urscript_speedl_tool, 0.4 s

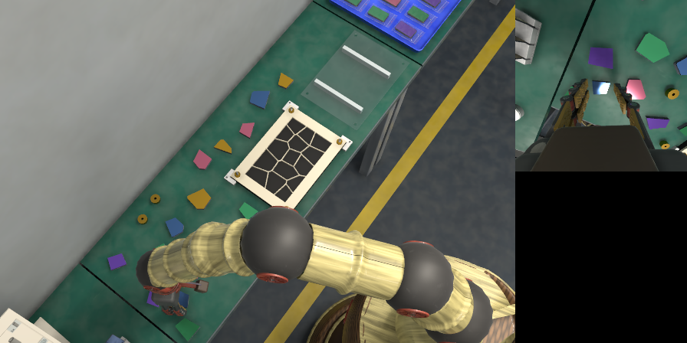R -239 1483 291, 1 100 0, 9 0 100, 54. Base. Camera 1520, -3 92 39, 100 3 0

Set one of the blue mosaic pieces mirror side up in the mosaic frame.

speedl(in_tool([0.000, 0.000, 0.017, 0.00, 0.00, 0.00]), a=5)
rq_move(150)
set_base([0.000, 0.000, 0.000])
